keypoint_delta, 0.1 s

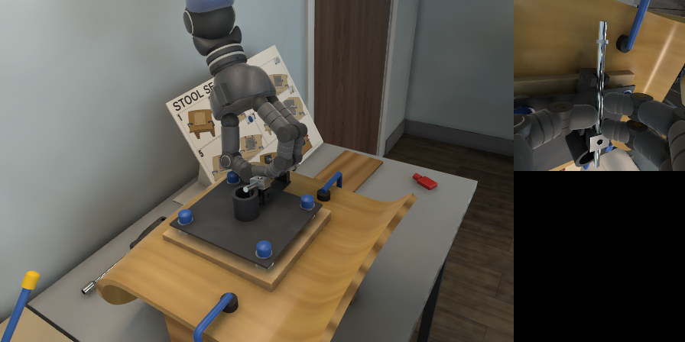R -1 374 563, 31 80 -52, 79 -52 -32, 3, tips 0 -13 158, 15 12 161, -15 12 161. Base. Camera 625, -4 54 84, 100 7 0

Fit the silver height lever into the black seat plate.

R498504500495505502514491495t500491500i500504500m500504500 B500500500
